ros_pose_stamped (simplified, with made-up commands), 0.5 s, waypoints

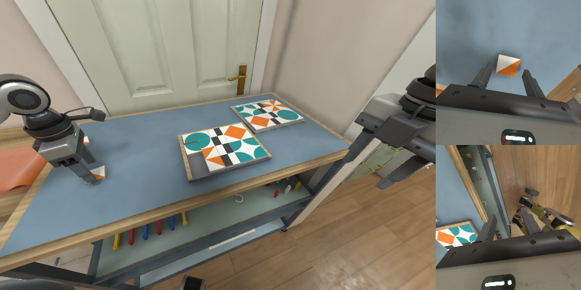R 340 -230 153, 0 0 -100, -87 -49 0, 52. L 313 407 51, 0 0 -100, -75 -66 0, 63. Base. Head 10 42. Camera 123 14 367, 73 13 -67, 17 -98 0
right_pose: {position: {x: 0.3397, y: -0.2296, z: 0.1534}, orientation: {x: 0.863, y: -0.505, z: -0.001, w: 0.001}}
right_gripper: {position: 0.0524}
left_pose: {position: {x: 0.3125, y: 0.4075, z: 0.0512}, orientation: {x: -0.911, y: 0.413, z: 0.000, w: 0.003}}
left_gripper: {position: 0.0634}
base: {forward: 0.0000, left: 0.0000, turn_left: 0.000}
head: {pan: 0.174, tilt: 0.734}

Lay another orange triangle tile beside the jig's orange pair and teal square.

right_pose: {position: {x: 0.3396, y: -0.2294, z: 0.1535}, orientation: {x: 0.863, y: -0.505, z: -0.001, w: 0.001}}
left_pose: {position: {x: 0.3136, y: 0.4089, z: 0.0261}, orientation: {x: -0.911, y: 0.412, z: 0.001, w: -0.003}}
